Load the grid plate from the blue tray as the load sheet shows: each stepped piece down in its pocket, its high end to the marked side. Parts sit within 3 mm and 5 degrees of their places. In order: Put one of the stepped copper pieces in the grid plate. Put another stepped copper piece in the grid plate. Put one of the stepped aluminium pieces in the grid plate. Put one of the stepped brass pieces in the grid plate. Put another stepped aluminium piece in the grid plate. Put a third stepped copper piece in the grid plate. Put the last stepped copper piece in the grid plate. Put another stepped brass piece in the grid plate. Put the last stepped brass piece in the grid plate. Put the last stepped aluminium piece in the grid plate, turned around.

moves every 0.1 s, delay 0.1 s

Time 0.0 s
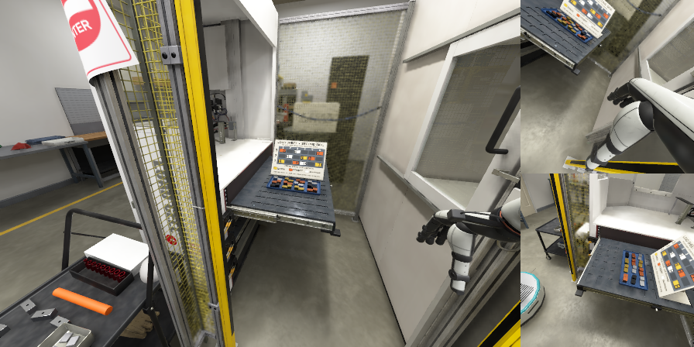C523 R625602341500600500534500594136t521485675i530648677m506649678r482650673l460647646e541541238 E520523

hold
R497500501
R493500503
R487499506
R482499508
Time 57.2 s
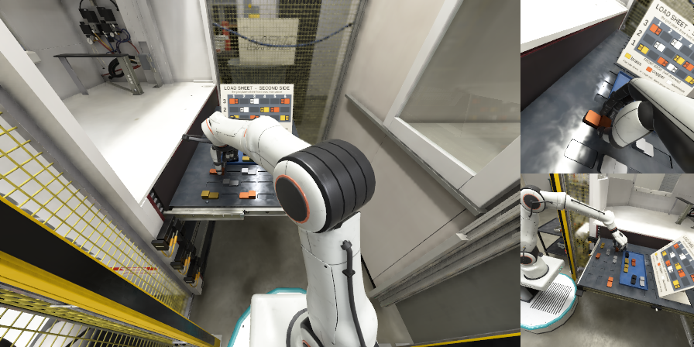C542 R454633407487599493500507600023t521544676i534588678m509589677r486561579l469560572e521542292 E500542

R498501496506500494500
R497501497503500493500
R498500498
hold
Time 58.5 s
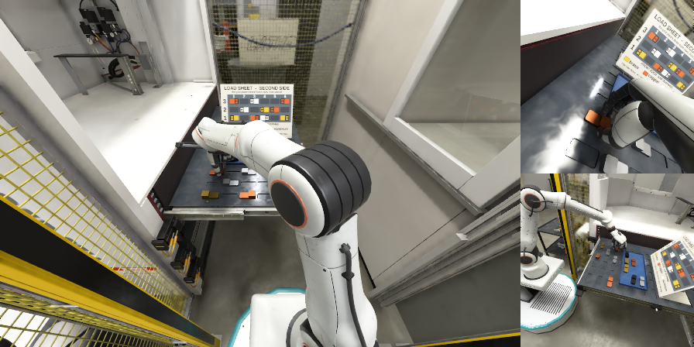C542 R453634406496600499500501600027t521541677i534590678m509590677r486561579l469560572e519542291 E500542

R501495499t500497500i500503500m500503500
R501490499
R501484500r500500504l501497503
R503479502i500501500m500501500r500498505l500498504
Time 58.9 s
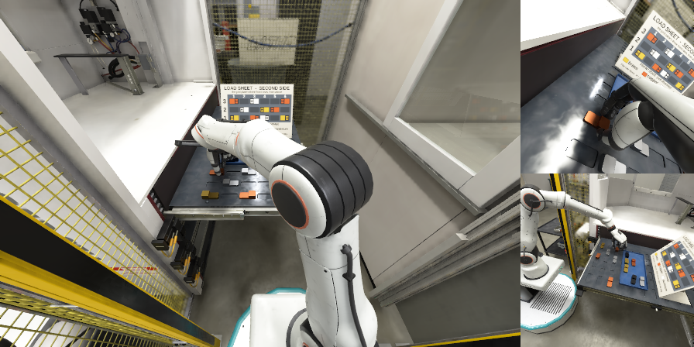C542 R453632406496600499500501600033t521539677i534593678m509593677r486561579l469560572e520542291 E500542

R510476511r500497510l501497508
R518477521501499499500l501499505
R524484531501497499500r500500505
R528492536501497499500r500500503l500500502
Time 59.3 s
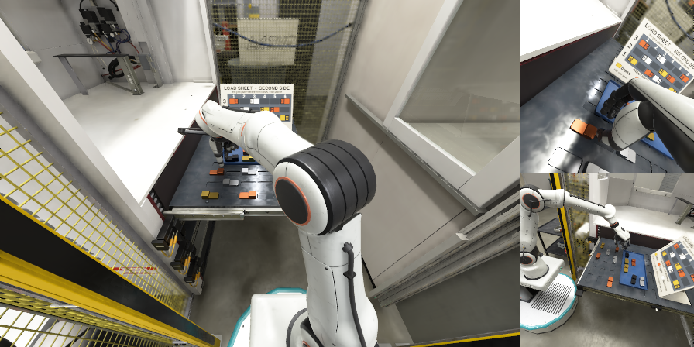C542 R458622413497600500499500600034t521538677i534594678m509594677r486558589l469556580e521542292 E500542

R530497538501497499500r500500503l500500502
R530498538501497499500l500500502
R530499538502497499500r500499502l501500502
R529501536502497499500
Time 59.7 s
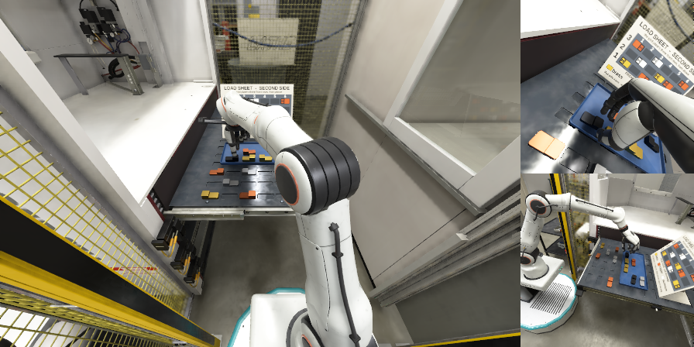C542 R471621429499600500494500600034t521538677i534594678m509594677r486558592l469556582e522546301 E500542

R526503532l501499502
R520506526502499500500
R513508516502499500500
R506508506
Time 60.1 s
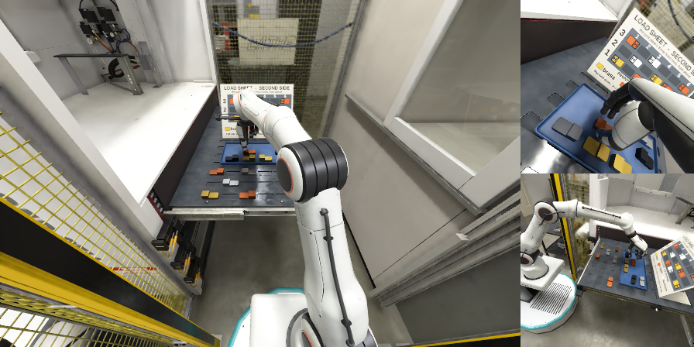C542 R481624443499600501490499600034t521538677i534594678m509594677r486557594l470555584e523551310 E500542

R503505501
hold
hold
hold
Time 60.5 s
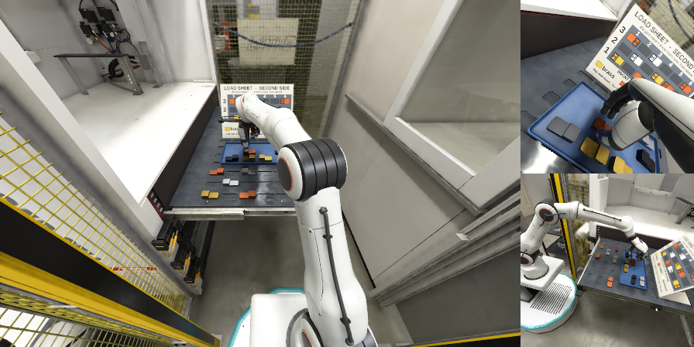C542 R482626444499600502490498600034t521538677i534594678m509594677r486557594l470555584e523552312 E500542

hold
R500504499
R500509499
R501511500
R501509499
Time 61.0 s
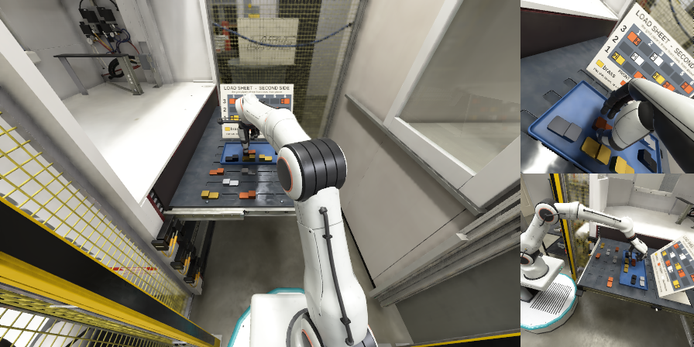C542 R482628444500600502490498599034t521538677i534594678m509594677r486557594l470555584e523552312 E500542

R501506499
R501503499
R501501499
hold
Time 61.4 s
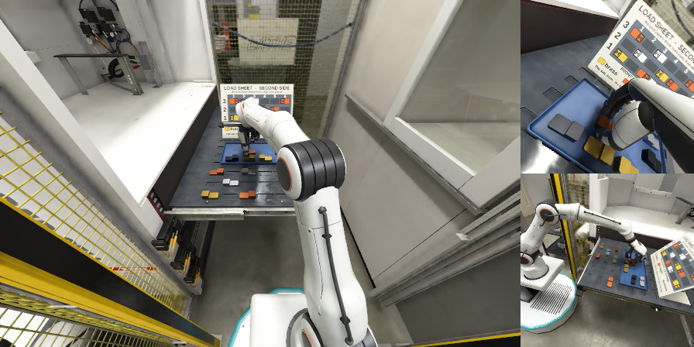C542 R482631444499600502490498600034t521538677i534594678m509594677r486557594l470555584e523553312 E500542

hold
R501500499t500505500i500496500m500496500
hold
Rt500505500i500496500m500496500
Rt500501500i500499500m500499500
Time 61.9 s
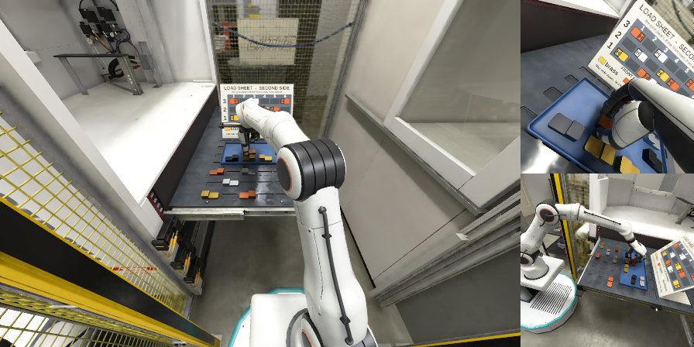C542 R482632444499600502490498600028t521542677i534591678m509591678r486557594l470555584e523553312 E500542

Rt501509498i499496499m500496499r500501498l500500499
Rt502520494i498490497m500491496r500500496l500500496
Rt503529490i498486495m499487494r500500496l501501496
Rr500500496l501501496
Ri498486496m499487495r500500496l501501496
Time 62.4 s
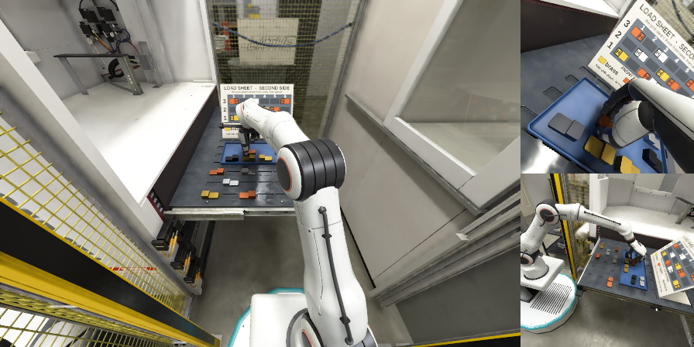C542 R482632444499600502490498600023t522545676i533590677m509590677r486557590l470556581e523553312 E500542

Rr500500496
R501493500t502527491r500501496l500501497
R501488499r500501496l500501497
R502479497500501499500
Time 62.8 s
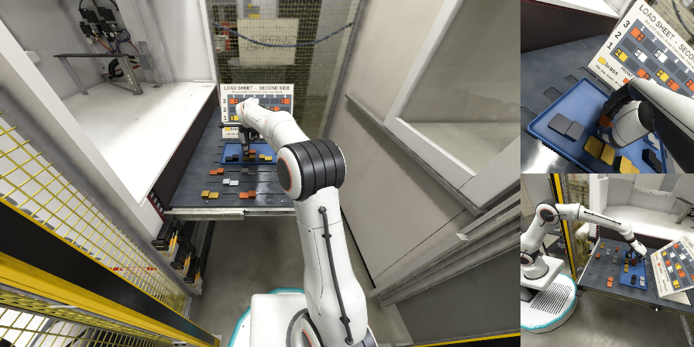C542 R482631444499600502490498600023t521545676i533590678m509590677r486557585l470557576e523553312 E500542

R505474493r499501496l500501497
R514473480499501498500
R524479466499502497500
R530487458499502497500m499486495r500502499l500501499
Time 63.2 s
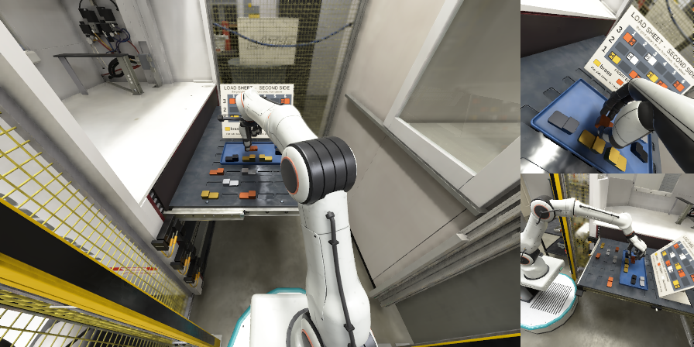C542 R486622438502600501492499600023t521545676i533590678m509590677r486558581l469558573e525549308 E500542

R532495455498502497500
R532499454497502497500
R532499453497502496500r499502499
R533498454497502496500
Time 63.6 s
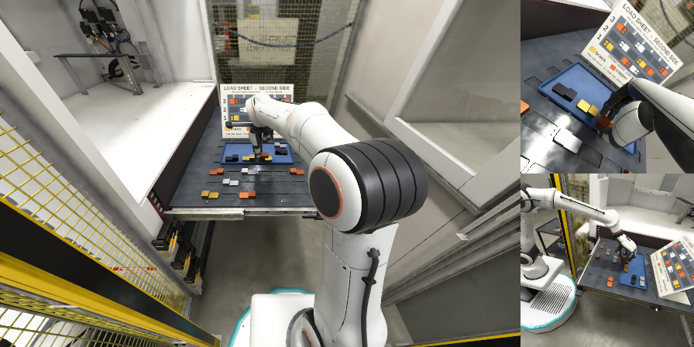C542 R499620419505600500495500600023t521545676i533589678m508589678r486560580l469559572e532539290 E500542

R533499454497502496500
R532501453497502496500
R531504454497502497500t502526491m500487494
R527512463497502497500
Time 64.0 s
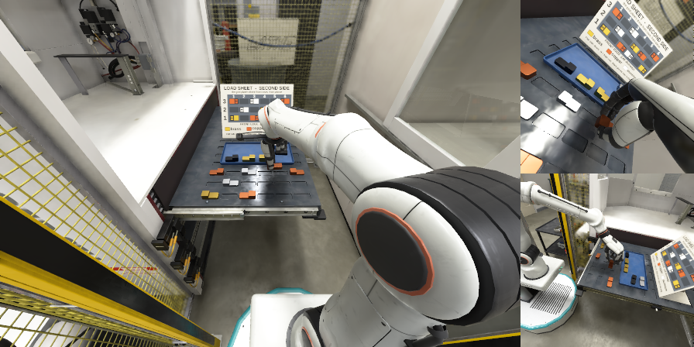C542 R513620399510599498498502600023t521545676i533589678m508589678r485561579l469559572e538535271 E500542

R521520471
R511521484
R504516494
R501508499
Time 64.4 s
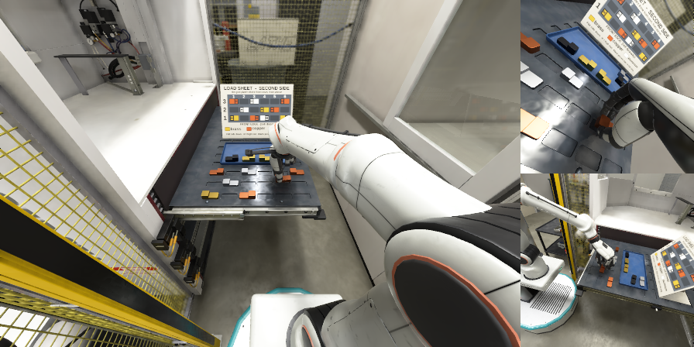C542 R521628389512599496500504600023t521545676i533589678m509589678r485561579l469559572e541534260 E500542

R500502499499500499500
hold
hold
R500501500
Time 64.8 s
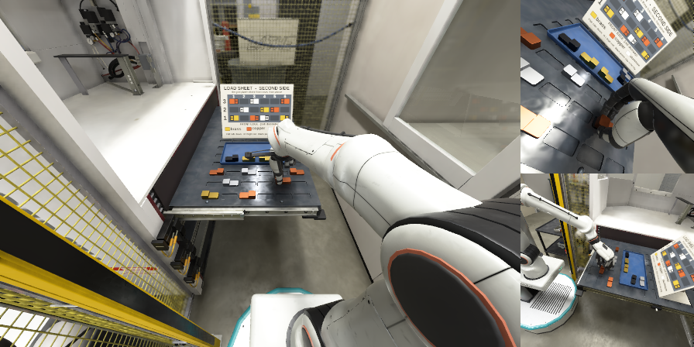C542 R521630389512599495500505600023t521545676i533589678m509589678r485561579l469559572e540534261 E500542

R500504500500500499500
R500506499
R500505499
R499502501
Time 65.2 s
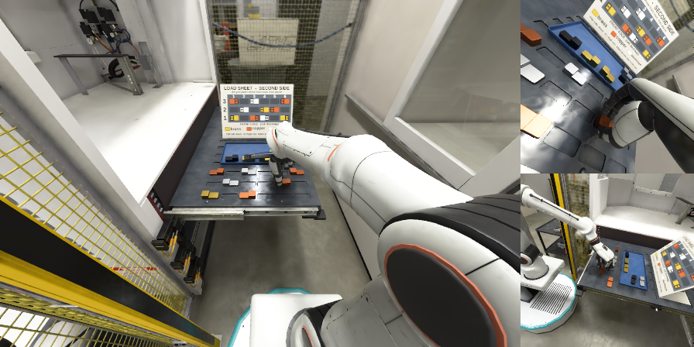C542 R521632389513599495500505600023t521545676i533589678m509589678r485561579l469559572e540534262 E500542

R498500502
R499500499504500502500
R501501497507500504500
R503502496505500506500
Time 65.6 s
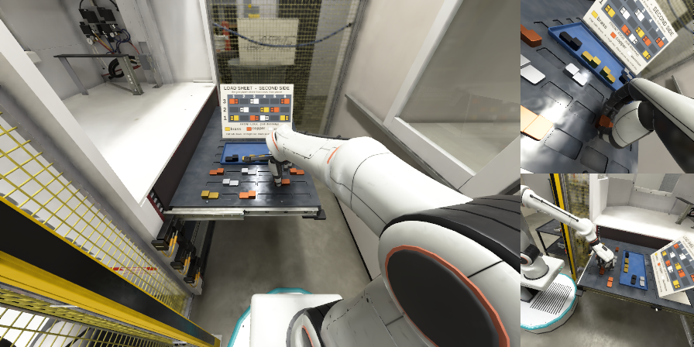C542 R520633389511599498500502600023t521544676i533589678m509589677r485561579l469559572e540534262 E500542

R504502497502500507500
R503500498501500505500
hold
hold
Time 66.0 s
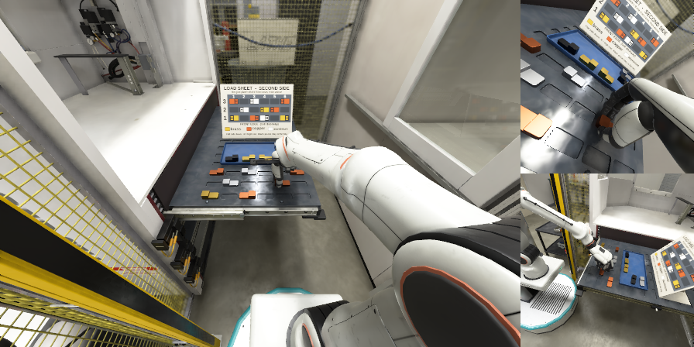C542 R521634388503600502500498600023t521544676i533589678m509589677r485561579l469559572e541534258 E500542

R501500500t502520494i499491497m499490496
R501499500t501507498i500497499m500497499
Rt500499500i500501500m500501500
Rt500499500i500501500m500501500
Rt500499500i500502500m500502500
R500499499t500498500i500502500m500502500
R500496499t500498500i500503500m500503500
R500491500t500498500i500502500
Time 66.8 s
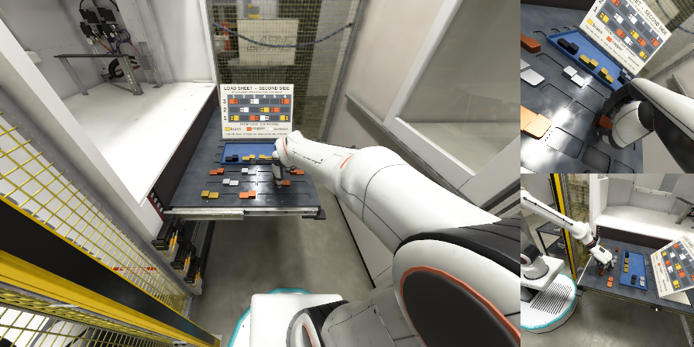C542 R521634388504600502500498600030t521541676i534592678m509592678r485561579l469559572e541534258 E500542

R500483501t500498500r500499502l500500503
R499476505500500501500r500497509l501497507
R493475519499500501500i500501500r500498506l501498505
R486478534499500501500r501496506l501497507
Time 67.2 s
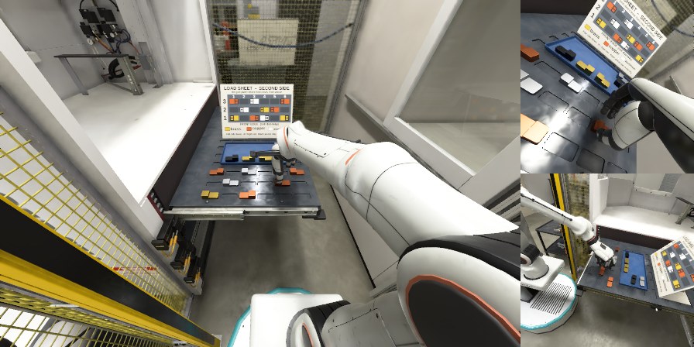C542 R520626391503600502500498600033t521539676i534593678m509594678r485559585l469557577e541534257 E500542

R482487545499500501500r501497505l501499506
R480494549
R479499551500500502500r500500503
R480500550r500501502
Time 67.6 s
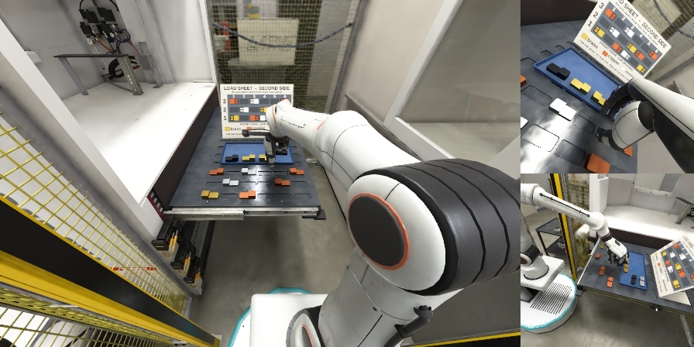C542 R512621410502600500500500600034t521539676i534594678m509594678r486555591l470556584e538535274 E500542

R482503545
R485505538502500501500r499501502l500499501
R490508525
R496509513502500501500
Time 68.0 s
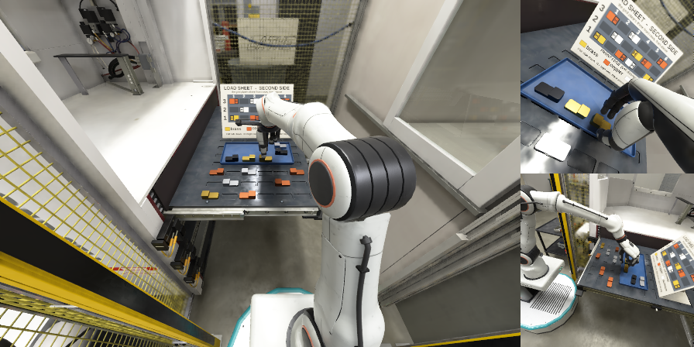C542 R504623428501600499500501600034t521539676i534594678m509594678r486557593l470555585e533541294 E500542

R499505504
hold
R501499499
hold
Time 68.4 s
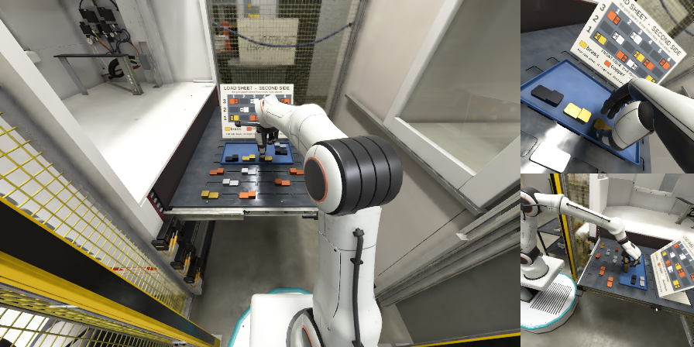C542 R503625430500600500500500600034t521539676i534594678m509594678r486557594l469555585e532543298 E500542

hold
hold
R501504499
R501509499
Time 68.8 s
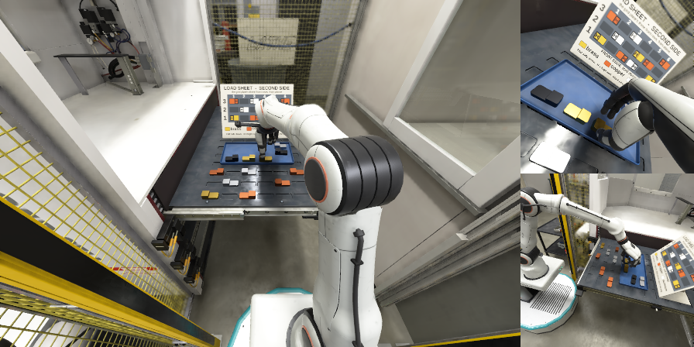C542 R503626431500600500500500600034t521539676i534594678m509594678r486557594l469555585e532542297 E500542

R501511499
R501509499
R501507499
R501504499
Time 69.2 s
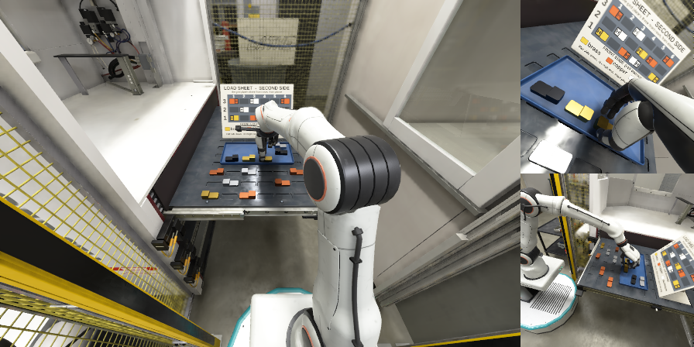C542 R503630430500600500500500600034t521539676i534594678m509594678r486557594l469555585e532543298 E500542

hold
hold
R500500499t501502500i500498500m500497500
Rt501504500i500496500m500495500
Rm500495500
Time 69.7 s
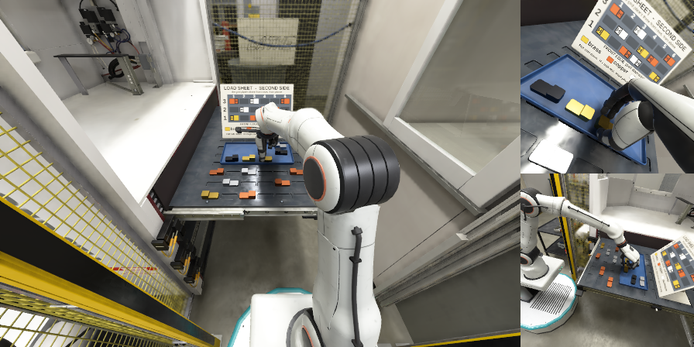C542 R503632430500600500500500600032t521540676i534593678m509593678r486557594l469555585e531543298 E500542

Rt500504500i500496500m500495500
Rt500498500i500496500m500499500
Rt500504499i500499500m500497499
Rt501515496i499495498m499492497r500501497l501501497
R501499499t503527492i498490497m499488495r500500496l501501496
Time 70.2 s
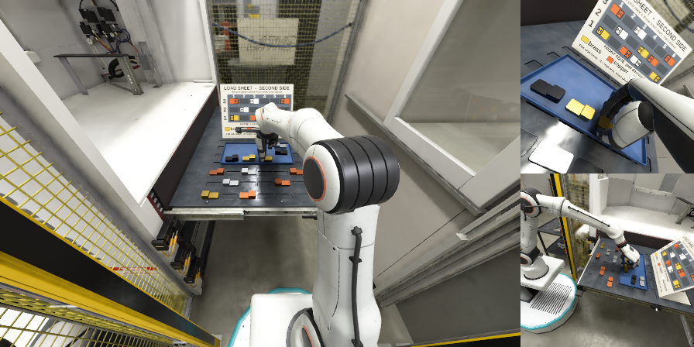C542 R503632430500600500500500600027t521541677i534589678m509589678r486557594l469555585e531543298 E500542

Rt503529491i498488496m499486494r500500496l502501496
Rt503528491i498487496m500485494r500500496l501501496
R501494499r500501496
R501488499r500501496l500501497
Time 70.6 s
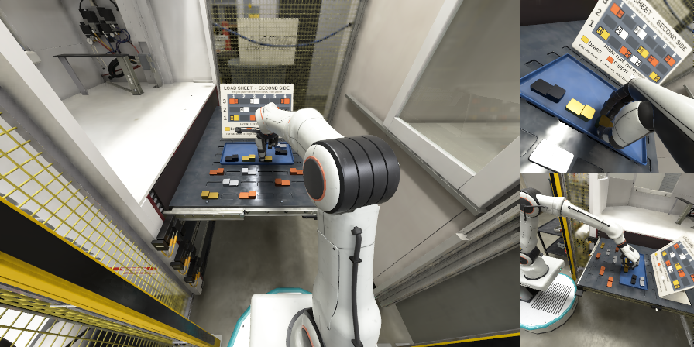C542 R503632430500600500500500600023t522544676i533589678m509589678r486557589l470556580e531543298 E500542

R500479497500500499500t502528491r500501496l500501497
R500475492499500498500
R499476477498500497500t502527491r500501496l500501497
R499480461498500496500t502526492r500501496l500501497
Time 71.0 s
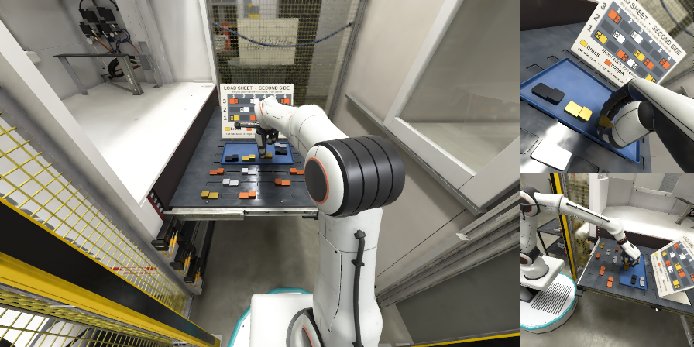C542 R503625429501600499500501600023t522544676i533589678m510589678r486558584l469558576e532542296 E500542

R498487449498500496500t502525492i499488496m499486494l500501497
R498495445497500496500t502524492r499502498l500501498
R497501445496500496500i499489497
R498504446496500496500t501523493m499487494r499502499
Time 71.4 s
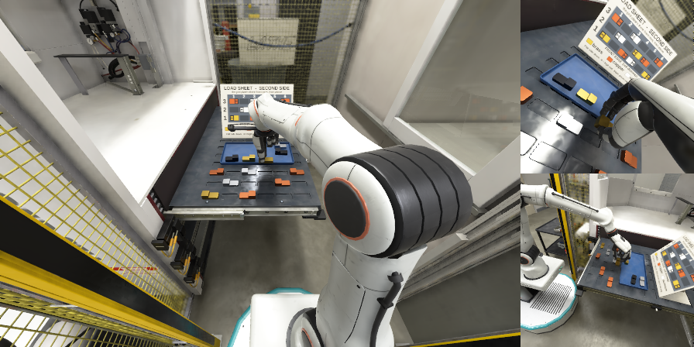C542 R503620410507600497500503600023t522544676i534589677m510589678r486559580l469559573e534536280 E500542

R498512455497500496500
R499520466497500497500
R499521481t501522493i498490497
R500516492m499488495
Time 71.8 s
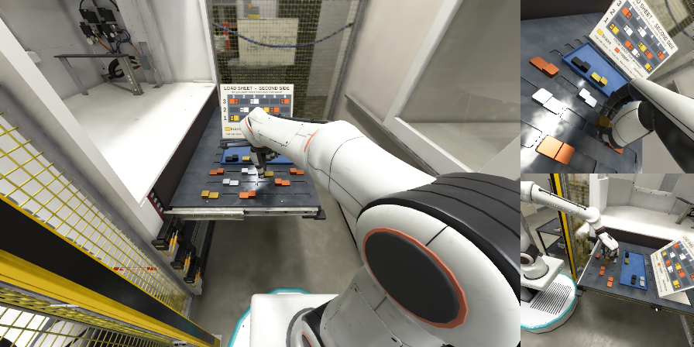C542 R502625390512599495501505600023t522544676i534589678m510589678r485561580l469560573e538534267 E500542

R500508498t501521493
R501502499
hold
hold
